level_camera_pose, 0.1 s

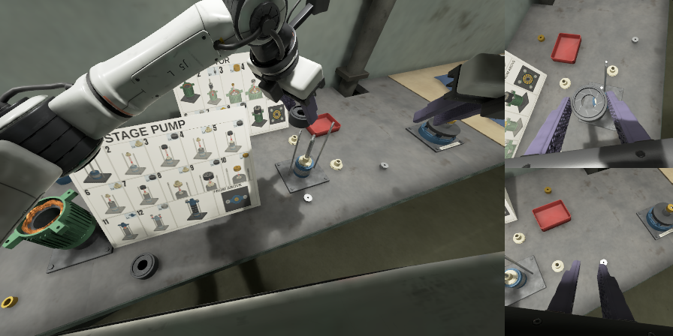R 387 247 330, 15 82 55, 97 0 -26, 29. L 116 261 372, 44 81 38, 65 1 -76, 57. Base. Camera 529, 0 79 61, 100 0 0
R597562332515582555597500474029 L529565343544581538565501424057 B500500500

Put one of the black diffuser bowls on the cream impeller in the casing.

R597562332514582555597501474029 L537566346548580536559501420047
